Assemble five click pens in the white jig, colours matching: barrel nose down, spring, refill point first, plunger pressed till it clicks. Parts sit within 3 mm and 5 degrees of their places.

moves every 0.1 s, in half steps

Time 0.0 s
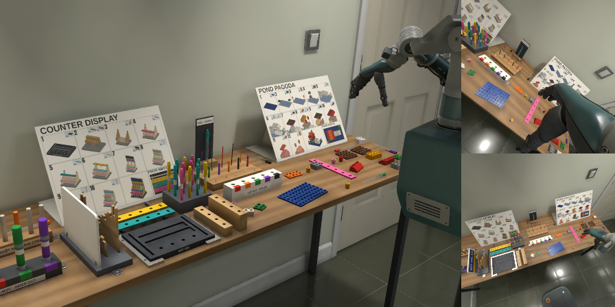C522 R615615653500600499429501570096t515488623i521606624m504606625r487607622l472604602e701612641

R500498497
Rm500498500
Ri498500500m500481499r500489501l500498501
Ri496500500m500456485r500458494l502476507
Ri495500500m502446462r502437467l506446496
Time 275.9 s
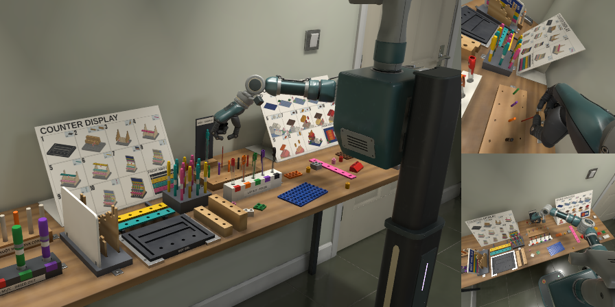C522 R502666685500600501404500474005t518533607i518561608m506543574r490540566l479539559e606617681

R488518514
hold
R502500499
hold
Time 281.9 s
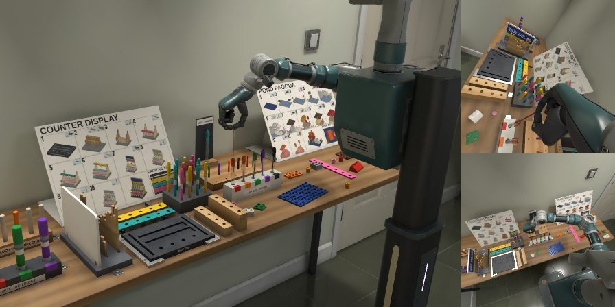C522 R509642641504600496404503474000t517539606i519551608m506544570r490541562l479540556e604607683

R502526499
R502528499
R500528497
R500528497
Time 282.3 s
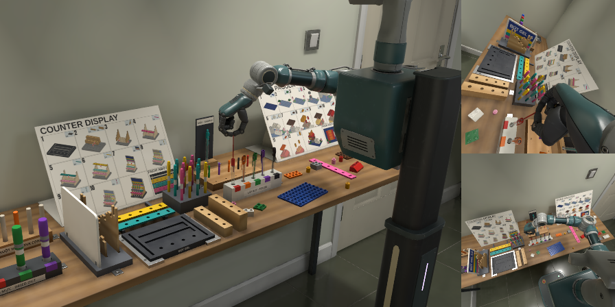C522 R509648642504600496404503474000t517539606i519551608m506544570r490541562l479540556e605610682

R500530497
R500530497
R500530497
R500530497
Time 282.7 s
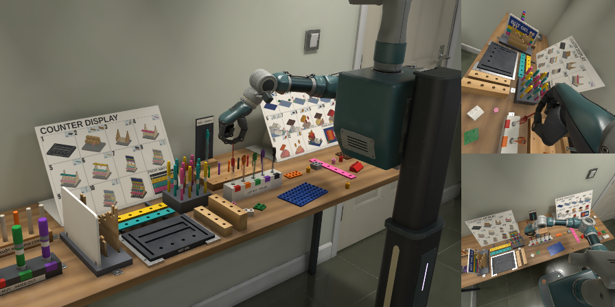C522 R509654642504600496404503474000t517539606i519551608m506544570r490541562l479540556e606614682

R499528496
R499526496
R500524497
R500520497
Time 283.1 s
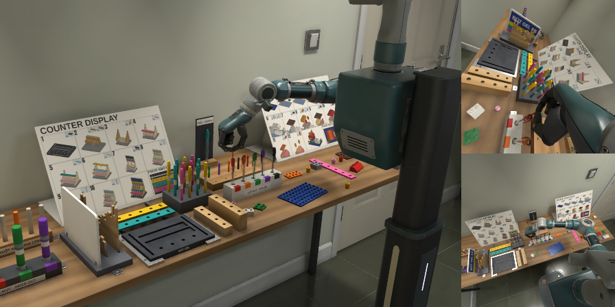C522 R509660641504600496404503474000t517539606i519551608m506544570r490541562l479540556e606617681

R500514497
R500508497
hold
hold
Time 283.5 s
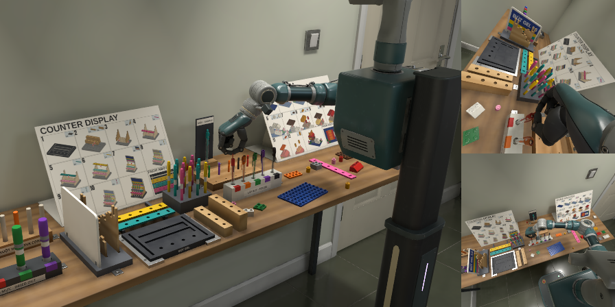C522 R509662641504600496404502474000t517539606i519551608m506544570r490541562l479540556e607618681

R500500497
hold
R500502497
R502502499
R502502499
R502504499
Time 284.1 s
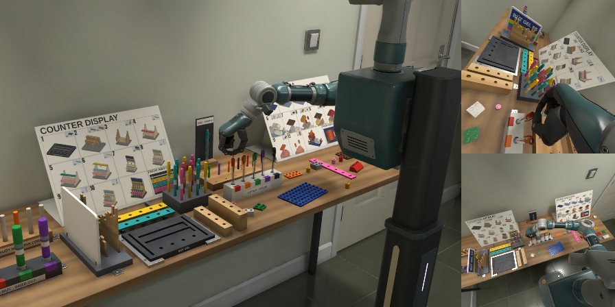C522 R509663642504600496404502474000t517539606i519551608m506544570r490541562l479540556e607618681

R499504498e498494501
R499504498
R499502496
R499504496
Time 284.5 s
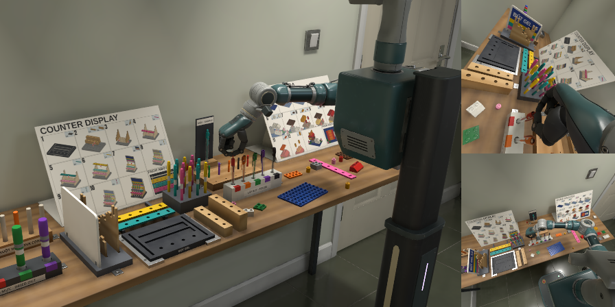C522 R509664642504600496404502474000t517539606i519551608m506544570r490541562l479540556e607618681

R499504496
R499504496
hold
hold
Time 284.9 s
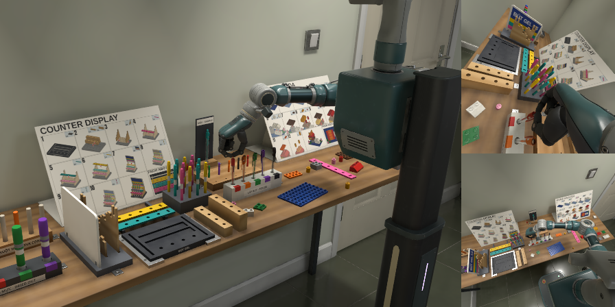C522 R509664642504600496404502474000t517539606i519551608m506544570r490541562l479540556e607618681

hold
R500504497
R500508497
R500506497
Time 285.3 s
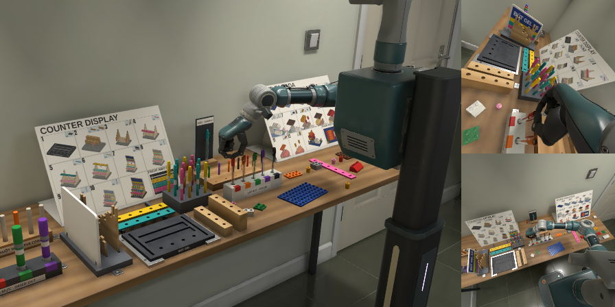C522 R509666641504600496404502474000t517539606i519551608m506544570r490541562l479540556e607619681

R500502497
hold
hold
Rt500501499i500501499m500500501r500500501l500500501
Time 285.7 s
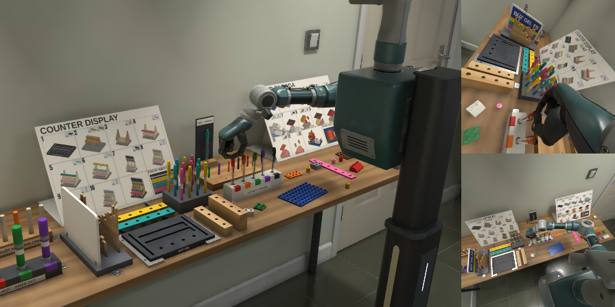C522 R509666641504600496404502474000t517539606i519551608m506544570r490541562l479540556e607619681

Rt500501500i500502500m500500502r500500502l500500502
Rt500497500i499505500m500500502
Rt500492500i499508500m500500502r500500502
Rt500494500i499507500m500500502l500499501
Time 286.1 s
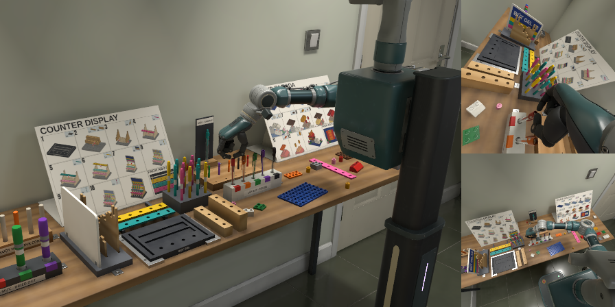C522 R509666641504600496404502474002t517534606i518558607m506544573r490541565l479540558e607619681

Rt500498500
R499496496r500499501
R499482496
R499466496
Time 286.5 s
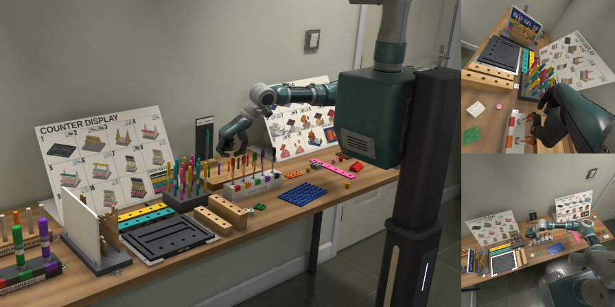C522 R509663641504600496404502474004t517534606i518560608m506544574r490540566l478539559e607618681

R500460497l501500501
R500464497
R500478497
hold
